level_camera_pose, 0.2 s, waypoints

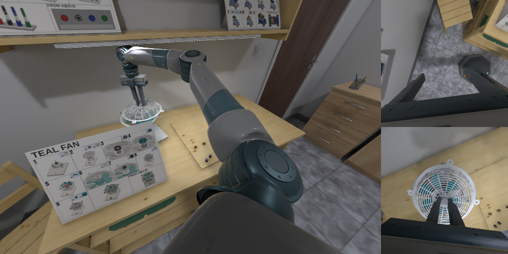R -295 383 670, 1 100 -1, 100 -1 -9, 23. L -567 220 -341, 0 100 0, 56 0 83, 128. Base. Head -56 40. Camera 605, 0 64 76, 100 0 0
R426596418501600499600499491023 L358555165500600500556500583128 B500500500 E500500

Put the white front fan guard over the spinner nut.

R420597416501600500600499492000
